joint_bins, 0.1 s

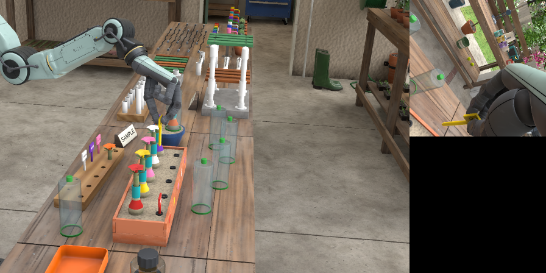R joints 3 37 82 -13 -74 -23, 820 -103 291, 13 -45 -88, 98 17 6, 0, tips 20 46 148, 31 65 150, 8 66 150, -13 51 67. Torso joints 743. Base. Camera 1270 -1466 817, -22 90 -37, 97 25 5

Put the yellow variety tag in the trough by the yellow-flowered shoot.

129 127 115 128 142 131 0 128 128 128 128 128 128 128 128 128 128 128 128 128 128 128 128
